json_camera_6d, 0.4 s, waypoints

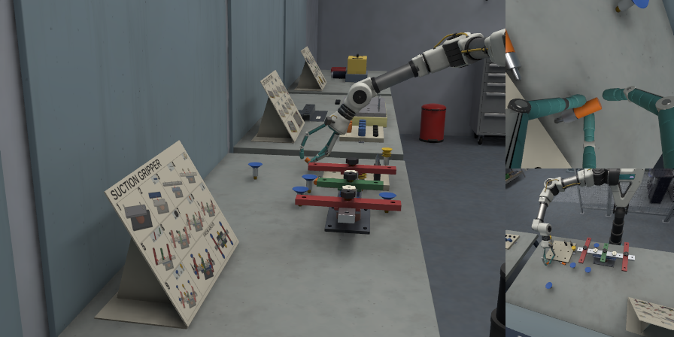R 200 -28 2133, -56 76 33, -28 -55 79, 24, tips 0 -12 199, 23 13 200, -15 8 202. Base. Camera 603, 0 -96 -27
{"arm": {"position": [0.200, -0.028, 2.133], "rotation": [-0.778, -0.354, -0.519, -0.279, -0.546, 0.790], "gripper": 0.024, "thumb": [0.000, -0.012, 0.199], "index": [0.023, 0.013, 0.200], "middle": [-0.015, 0.008, 0.202]}, "base": [0.000, 0.000, 0.000]}

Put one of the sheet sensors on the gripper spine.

{"arm": {"position": [0.219, -0.030, 2.127], "rotation": [-0.811, -0.306, -0.499, -0.298, -0.518, 0.802], "gripper": 0.009, "thumb": [0.000, -0.007, 0.198], "index": [0.023, 0.013, 0.200], "middle": [-0.007, 0.000, 0.199]}, "base": [0.000, 0.000, 0.000]}
